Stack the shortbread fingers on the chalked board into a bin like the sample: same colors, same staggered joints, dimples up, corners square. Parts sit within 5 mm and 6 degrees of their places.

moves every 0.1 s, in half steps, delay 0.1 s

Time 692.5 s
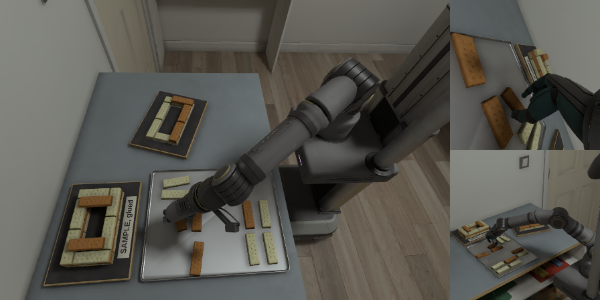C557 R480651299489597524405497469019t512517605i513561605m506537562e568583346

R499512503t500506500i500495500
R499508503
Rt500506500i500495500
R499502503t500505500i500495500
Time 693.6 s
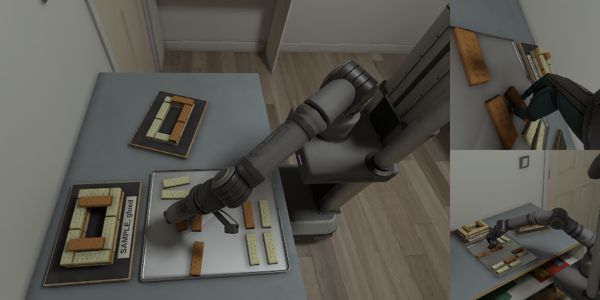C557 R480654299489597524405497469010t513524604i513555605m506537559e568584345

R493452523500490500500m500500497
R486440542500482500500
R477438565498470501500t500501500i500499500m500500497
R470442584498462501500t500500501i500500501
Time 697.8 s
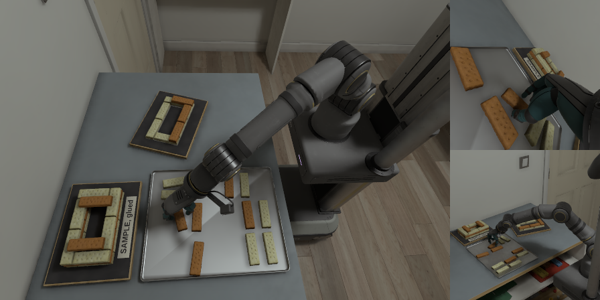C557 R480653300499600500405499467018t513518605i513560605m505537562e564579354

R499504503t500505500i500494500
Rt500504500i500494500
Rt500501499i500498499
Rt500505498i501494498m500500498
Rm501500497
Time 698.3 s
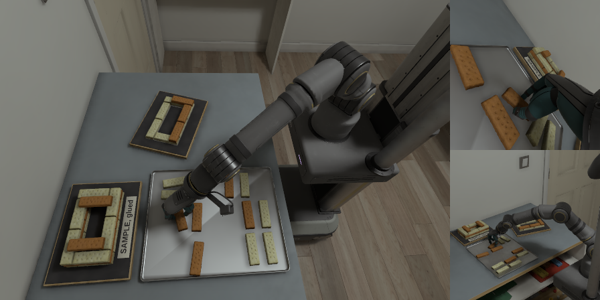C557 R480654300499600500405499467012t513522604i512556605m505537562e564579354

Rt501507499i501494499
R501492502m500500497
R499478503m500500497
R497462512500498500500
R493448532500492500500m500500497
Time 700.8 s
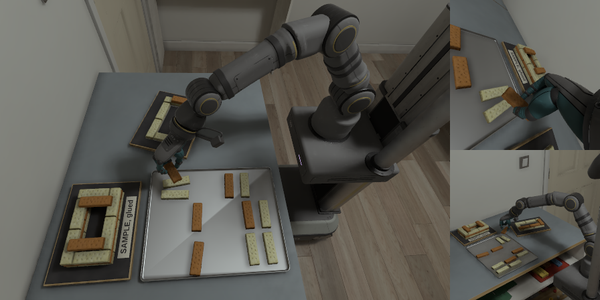C557 R473640326499600500417499444010t513523604i513556606m505537555e561572376

hold
B501500500
B508497501
B518494503
B523492505
B518494504
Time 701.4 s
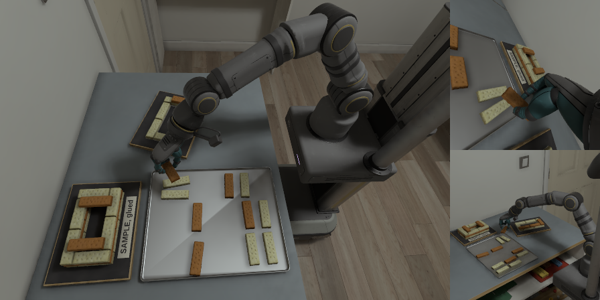C557 R471639326499600500417499444010t513523604i513556606m505537555e558572377

hold
hold
hold
hold
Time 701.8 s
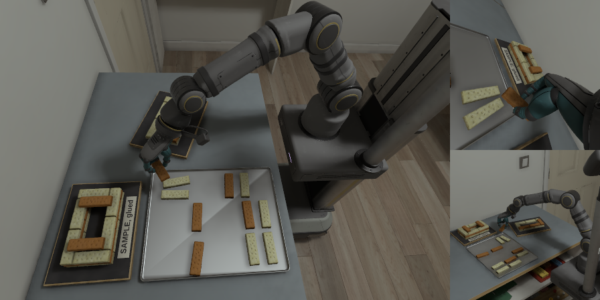C557 R466640326499600500418499443010t513523604i513556606m505537555e553572378

hold
hold
hold
R498498510500494500500
R496496520500488500500
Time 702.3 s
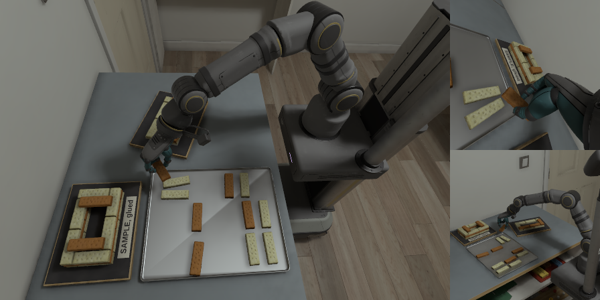C557 R466640326499600500418499443010t513523604i513556606m505537555e554572378

R492496535500480500500t500505498i501493498
R487494548500472500500
R485492562500462500500
R481490573498456501500
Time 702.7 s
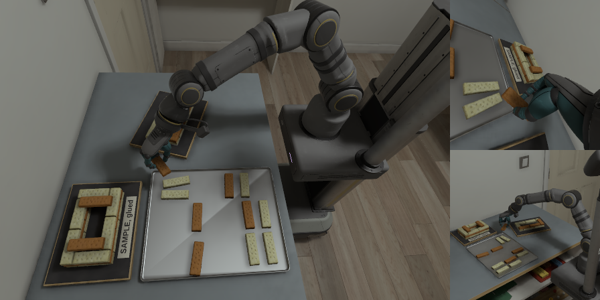C557 R465639331499600500423499436011t513523604i513555605m505537555e552572382

R480492580497452499500
R479494583497450499500
R479498584498448501500
R479502584500448500500
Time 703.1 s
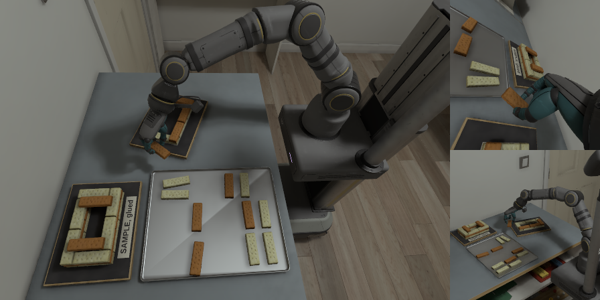C557 R462638342500600500441499419011t513522604i513555605m505537555e547577391

R481510577500452500500
R482516570500456500500
R486524555500466500500
R490528540500476500500
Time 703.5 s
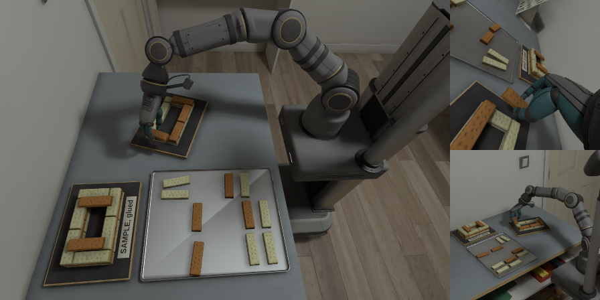C557 R458639355500600499465499406011t513522604i513555605m505537555e541585398

R496524524500486500500
hold
hold
hold
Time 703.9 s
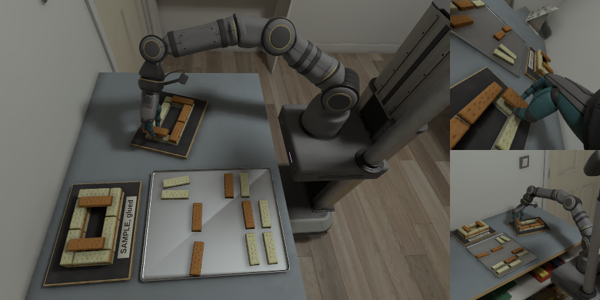C557 R457643360500600499476499403011t513522604i513555605m505537555e538591399

hold
R500502500
R498506501
R498510501
R498512501
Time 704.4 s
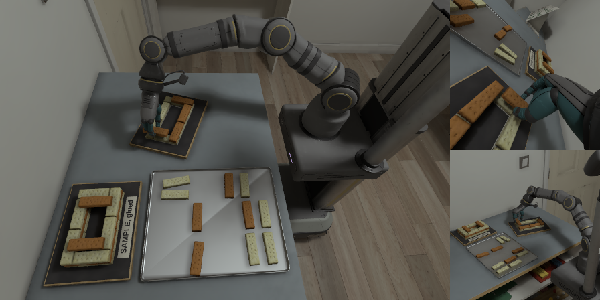C557 R457644360500600499476499403011t513522604i513555605m505537555e537591399

R501514502
R503514501
R504514500
R504512500t500503500i500497500
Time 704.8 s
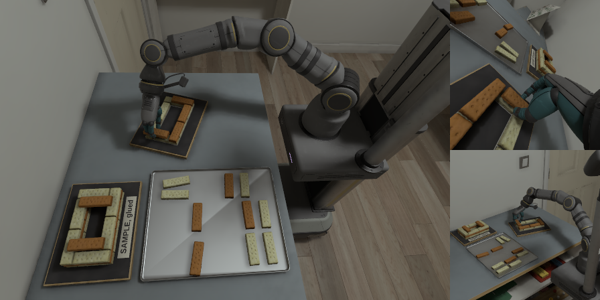C557 R457646360500600499476499403011t513522604i513555605m505537555e537591400

Rt500501500i500499500
R500504500t500499500i500501500
R500502500t500498500i500502500
Rt500498500i500502500
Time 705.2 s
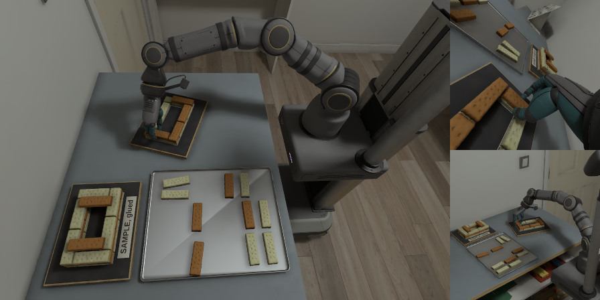C557 R457648360500600499476499403013t512521604i513556605m505537555e537591400

Rt500497500i500503500
Ri500503500m500500502
Ri500503500m500500505
R500496500m500500505
R502484499m500500505
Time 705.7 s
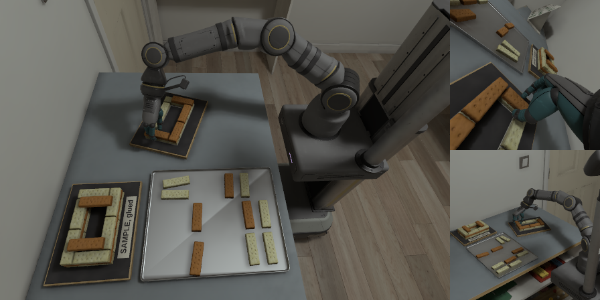C557 R457648360500600499476499403017t512518604i513560605m505537557e537591400

R502468495t500499500
R511452477504508498500
R524444452507518497500
R540446424511532495500
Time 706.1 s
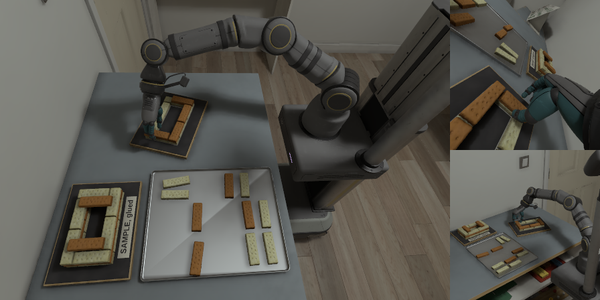C557 R458644359500600499475499403019t512518604i513561606m505537562e538590399

R554454402513542494500
R565468393513548494500
R573478391511550495500
R579488395509550496500
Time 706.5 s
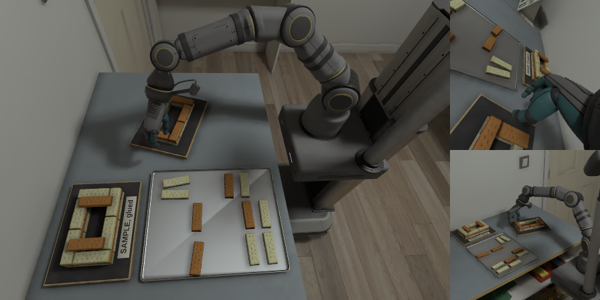C557 R465637345503600506456507410019t512517604i513561606m505537562e546578392

R584492400506552495500
R590498404503552497500
R594502408501554497500
R599506415500554500500
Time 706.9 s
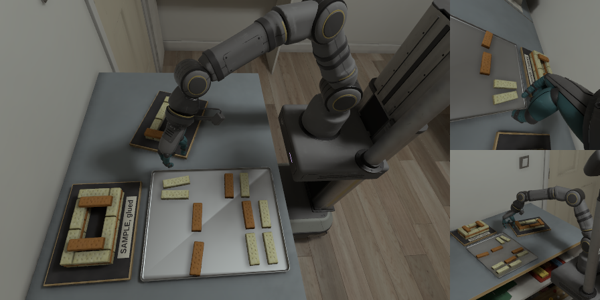C557 R479635329508599509433512426019t512517604i513561606m505537562e557569383

R604510419499554503500
R609514426495552504500
R613518430494552507500
R617524438495552509500
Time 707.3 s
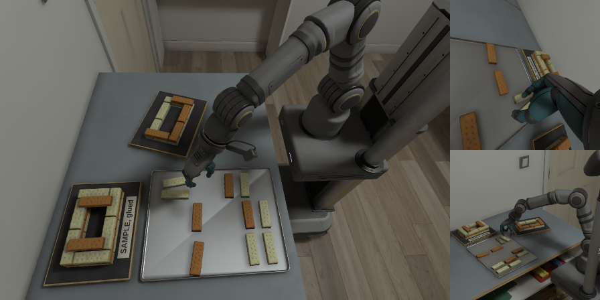C557 R495637315509599506415511449019t512517604i513561606m505537562e569563376

R619530443494552511500
R614538452495548513500
R601542460495542513500
R575546472496532511500
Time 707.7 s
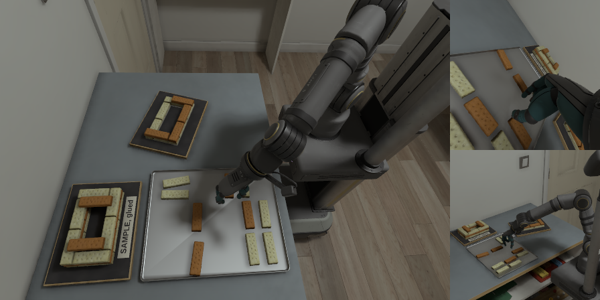C557 R514642306505600502404505474019t512517604i513561606m505537562e579561372

R552544483497522508500
R529532491
hold
hold
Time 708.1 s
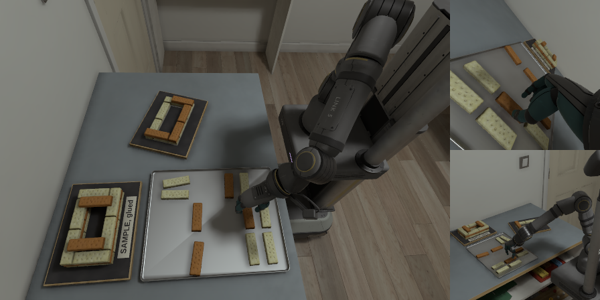C557 R524649302500600500401500488019t512517604i513561606m505537562e580562368

hold
hold
R499500503
R499504503
R497510503
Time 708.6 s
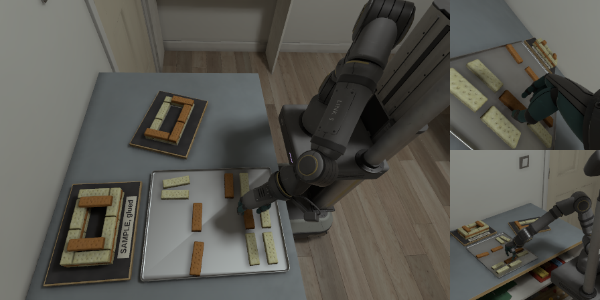C557 R525650301499600500401499489019t512517604i513561606m505537562e580562368

R496514502500502500500
R496514502
R498514501
R499514503
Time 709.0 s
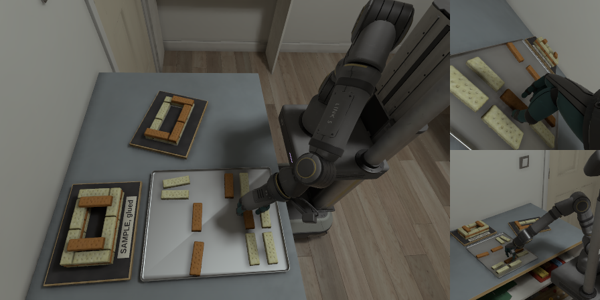C557 R525652302499600500401499489019t512517604i513561606m505537562e580562367

R499514503t501505500i500494500
R499510503
Rt500504500i500494500
Rt500503501i500494500
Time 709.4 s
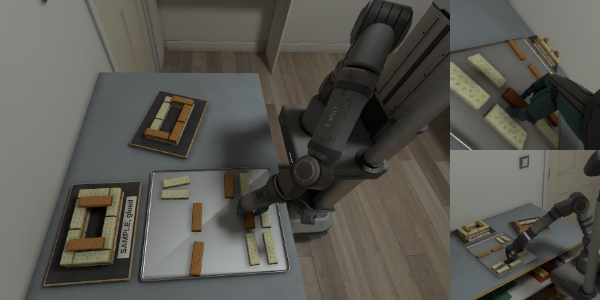C557 R525654302499600500401499490013t513521604i513557606m505537562e579563366

Rt500501500i500497499
Rt501505499i501494498m500500499
Ri501494498m500500497
Rt501507498i501493498
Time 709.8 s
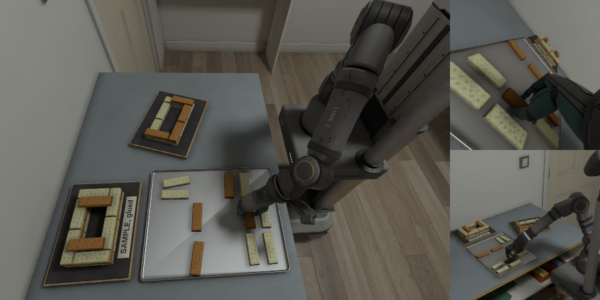C557 R525654302499600500401499490011t513522605i513554605m505537561e579563366

Rm500500497
R498488501m500500497
R495472503t500506499
R479454512500502500500
R458444524500504500500m500500498
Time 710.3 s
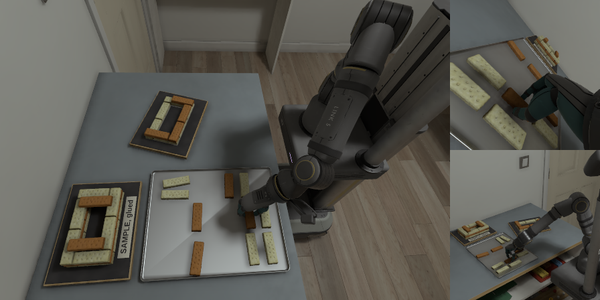C557 R524653302499600500401499490011t513522604i513554605m506537557e579563366

R430442539500508500500
R409446551500510500500
R394452562500512500500
R389458571500512500500
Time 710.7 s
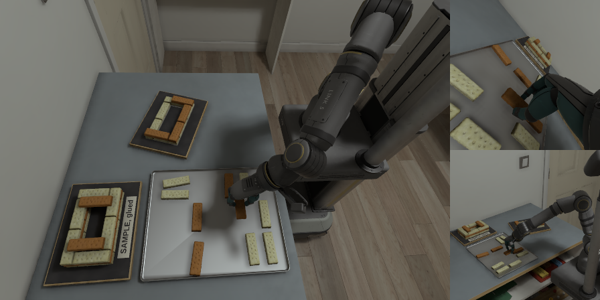C557 R516644306499600500400499493011t513522604i513554605m506537555e579561370

R388466578501512502500
R388472582501514502500
R391478588501514502500
R395480592500514500500
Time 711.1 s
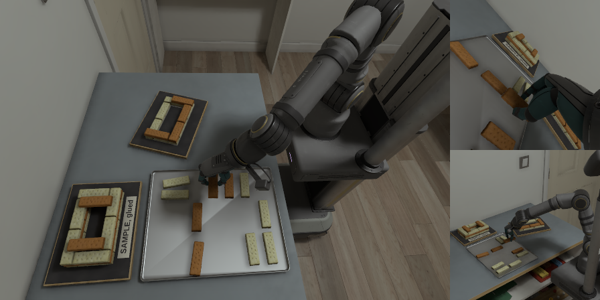C557 R498638317499600500400499500011t513522604i513554605m506537555e576562372

R399484597498514501500
R404488602498514501500
R408492606498514501500
R412494611500514500500
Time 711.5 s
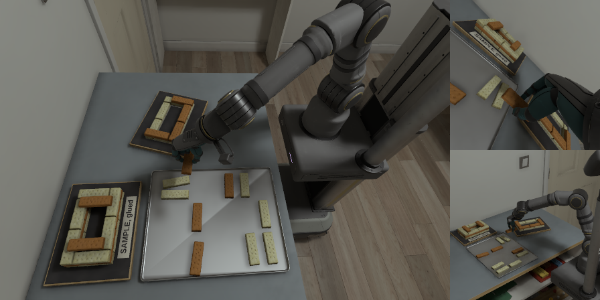C557 R482636332499600500400499508011t513522604i513554605m506537555e570563373

R416498614501514502500
R421502616501514502500
R425508620501514502500
R433514621500514500500
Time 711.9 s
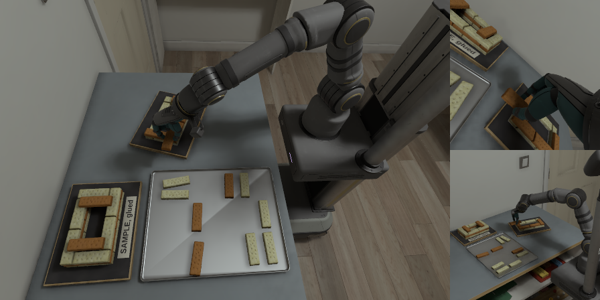C557 R468635350499600500401499515011t513522604i513554605m506537555e564565376

R441522615500512500500
R450528602500510500500
R464534580501508502500
R477536555t500508498i500494499
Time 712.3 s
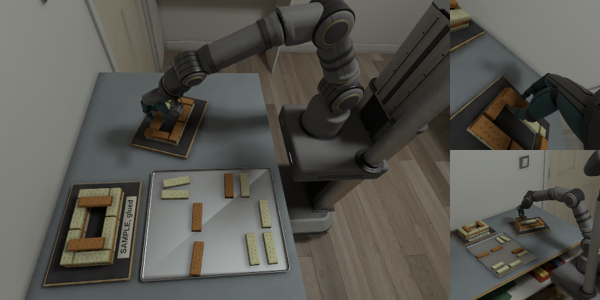C557 R458638368500600500402499522011t513522604i513554605m506537555e558569380

R488528532
R494518516500502500500
hold
R499502503
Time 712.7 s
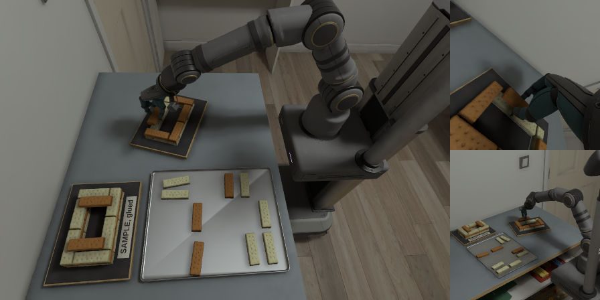C557 R455643375499600501403499524011t513522604i512555606m506537555e555571381

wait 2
R500500500
R500506500
R502510499
R502514499500498500500
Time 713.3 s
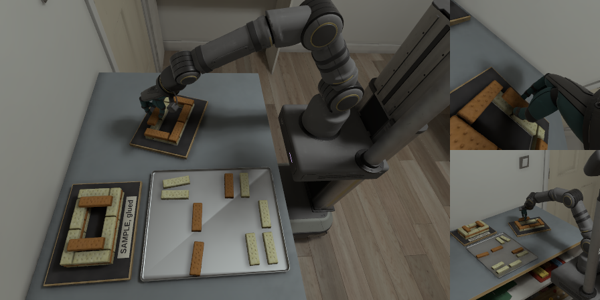C557 R455644375499600501403499525011t512523604i512555606m506537555e554571381

R501514497
R500514496
R500514496
R500512496t501503499i501496499
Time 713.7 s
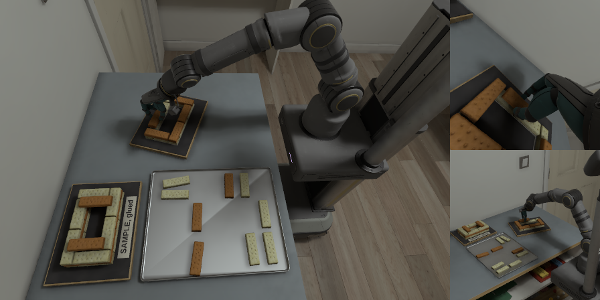C557 R455646374499600501403499524011t512523604i512555606m506537555e554571381

R499510498t500501500i500499500
Rt500499500i500501500
Rt500499500i500502500
Rt500498500i500502500
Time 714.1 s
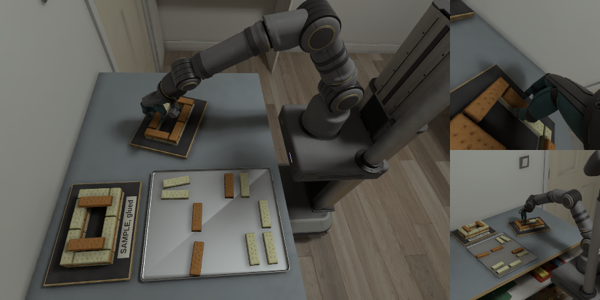C557 R455648374499600501403499524013t513521604i512556606m506537555e553572380

R500500500t500497500i500503500
Rt500496500i500505500m500500502
Rt500498500m500500505
Rt500499500m500500505
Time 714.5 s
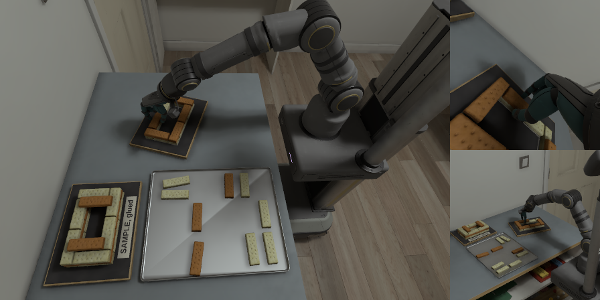C557 R455648374499600501403499524018t512518604i512560606m506537556e553572380

R501498502i500500499m500500504
R501486502m500500503
R502472499
R512454488500498500500
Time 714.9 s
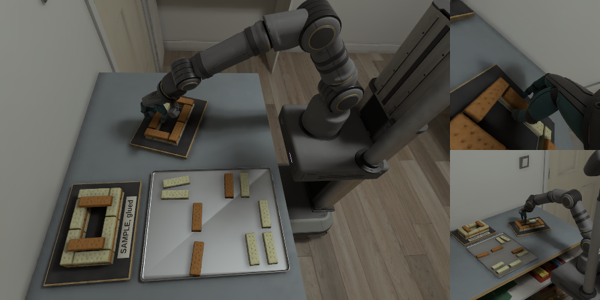C557 R455647374499600501403499524019t512518604i513561605m506536562e553572380

R528444474500496500500
R553444453500494500500
R574452435500490500500
R589464421500488500500
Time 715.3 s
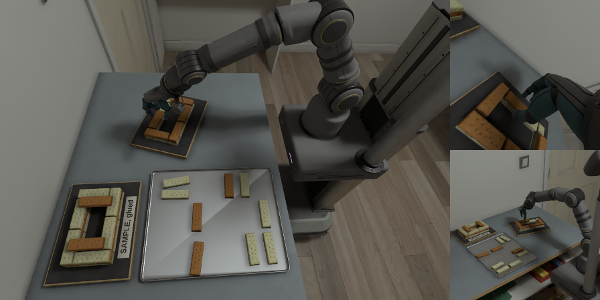C557 R460639369499600501402499522019t512518604i513561605m506536562e558568380

R595476414500488500500
R598488411499488498500
R600496410499488498500
R600504410499486498500
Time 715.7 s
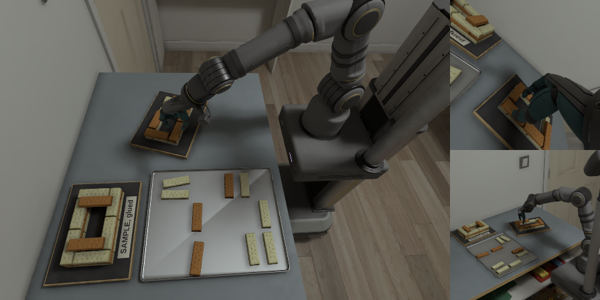C557 R475635355499600501401498515019t512518604i513561605m506536562e570562379

R600508412499486498500
R600514412499486498500
R599520413499488498500
R597528414500488500500
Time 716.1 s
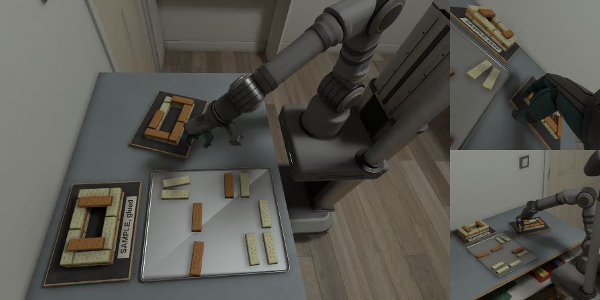C557 R491637341499600500400499508019t512518604i513561605m506536562e579560379

R595534414500488500500
R588542422500488500500
R575548433499490498500
R554550451499492498500
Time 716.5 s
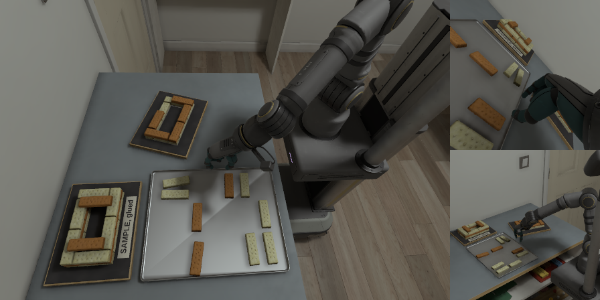C557 R506642327498600500400498501019t512518604i513561605m506536562e583559378

R536548468
R519534485
hold
hold
